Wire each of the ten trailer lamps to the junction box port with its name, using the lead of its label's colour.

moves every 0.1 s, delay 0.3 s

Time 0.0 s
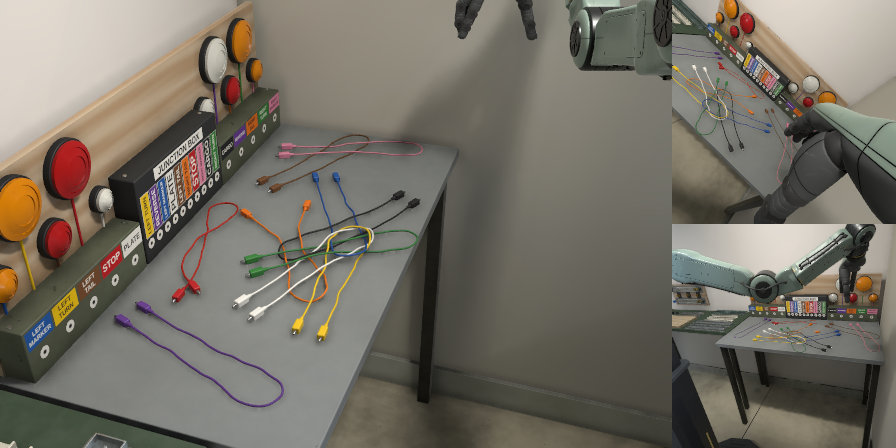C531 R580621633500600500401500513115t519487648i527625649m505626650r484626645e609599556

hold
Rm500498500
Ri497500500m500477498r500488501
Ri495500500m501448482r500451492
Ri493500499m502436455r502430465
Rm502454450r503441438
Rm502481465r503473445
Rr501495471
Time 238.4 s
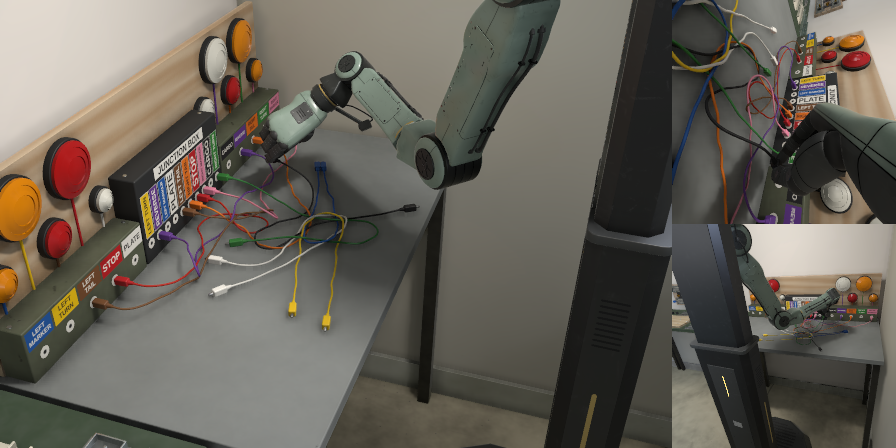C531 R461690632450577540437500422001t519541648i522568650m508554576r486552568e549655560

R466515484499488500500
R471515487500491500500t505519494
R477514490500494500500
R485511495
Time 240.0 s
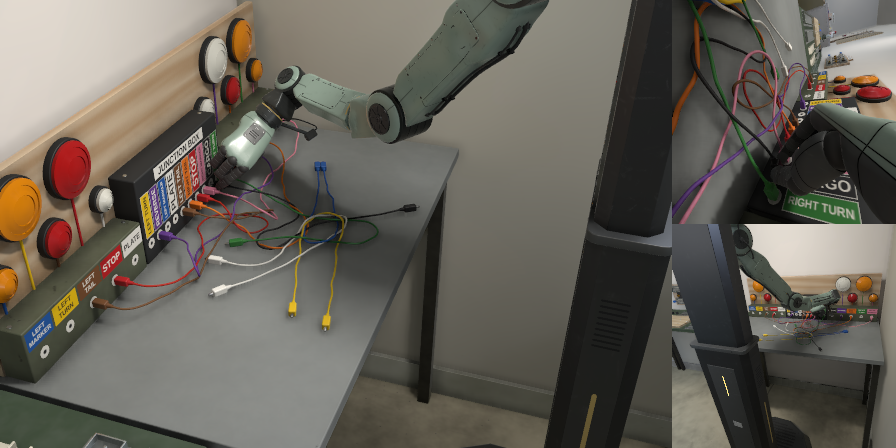C531 R435701623439577519471500404001t520541649i522568650m508554576r486552568e528639576

R495501501
Rt502519494
R496501501
hold
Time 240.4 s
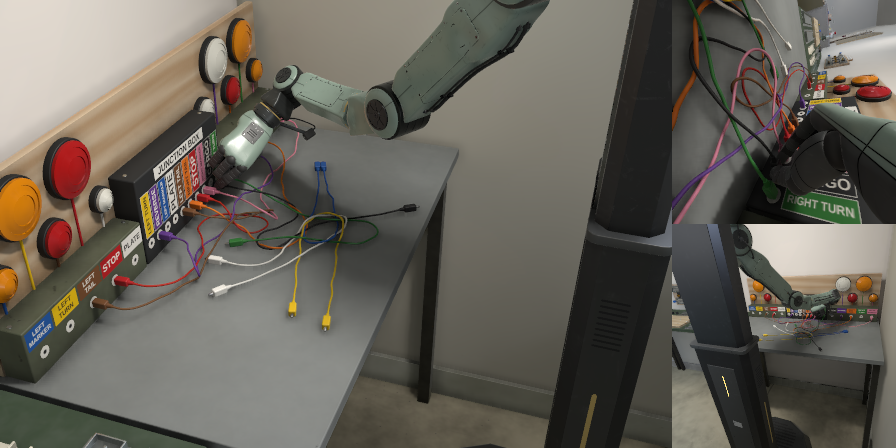C531 R434701623439577519471500404001t522541649i522568650m508554576r486552568e526638577

hold
R496501501t501523492i504479492
Rt501524491i504478491
R495501501
R494501501
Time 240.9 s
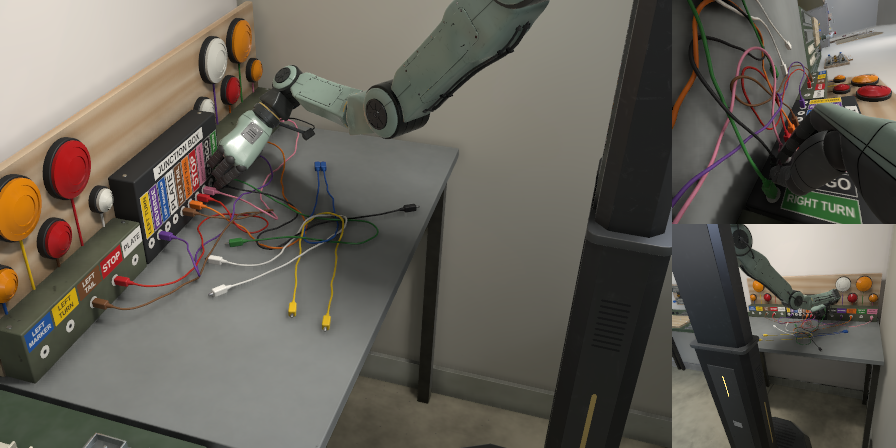C531 R434701623439577519471500404001t522541649i522568650m508554576r486552568e526638577

R493501502i503477491
R493502502
R492502502
R492502501
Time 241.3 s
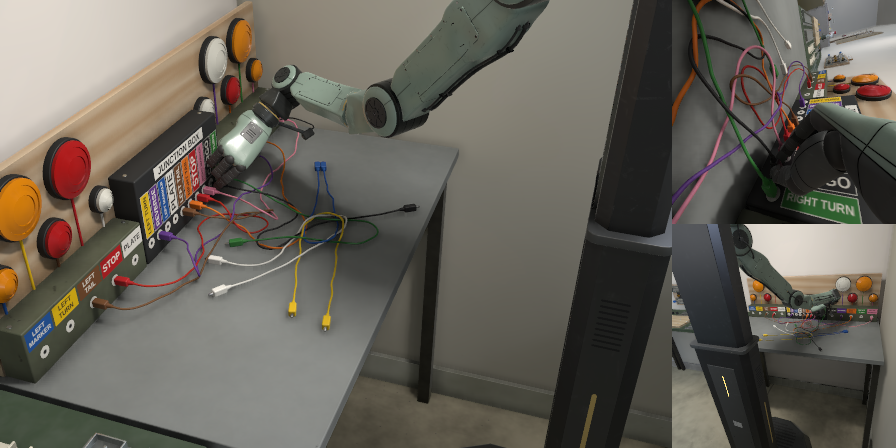C531 R433701624439577519471500404000t522542648i523568650m508554576r486552568e526637578

R492502501
Ri499475489
hold
hold
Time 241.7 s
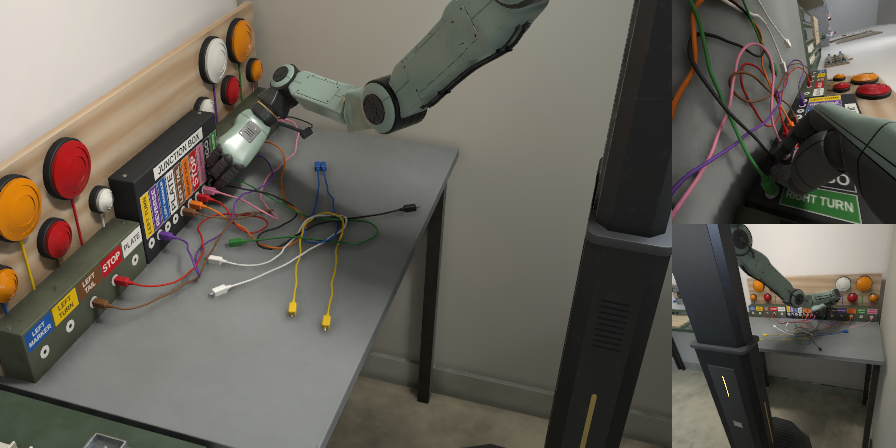C531 R432701624439577519471500404000t522543648i527569651m508554576r486552568e525636579

Rt503522492i504476490
hold
Rt502517494i503482493
R498500500t501506498i501494498
R502500499t500499500i500501500
R503500499
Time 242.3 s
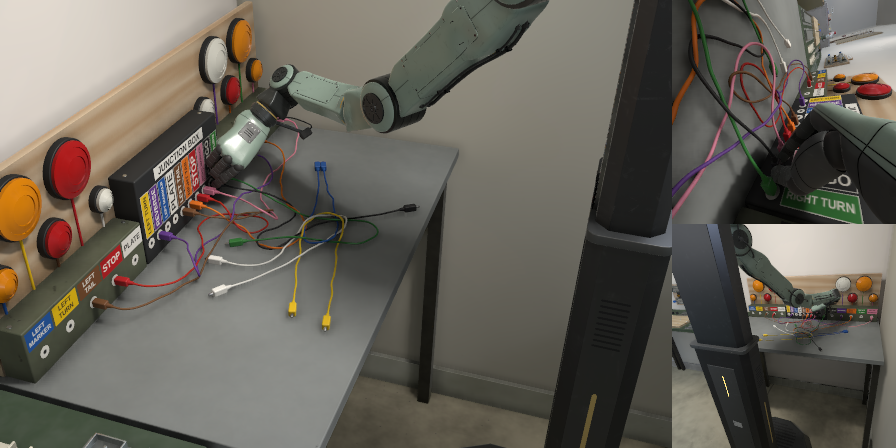C531 R432701624439577518471500404000t521543648i521569651m508554576r486552568e524636579

R502499499t500499500i500501500
R501498499i500501500
R501497499t501497500i500503500
R502494499t501497500i499504500
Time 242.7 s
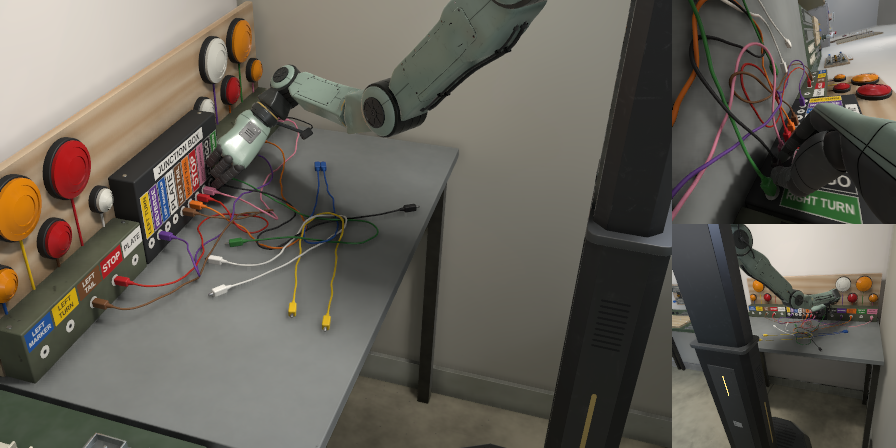C531 R432701624439577519471500404002t520541648i521570651m508554576r486552568e526637578

R503493499t501497500
R503493499
R505493498t500498500i500503499m500499503r500498503
R511489496t499498500i500504499m500499504r500497507
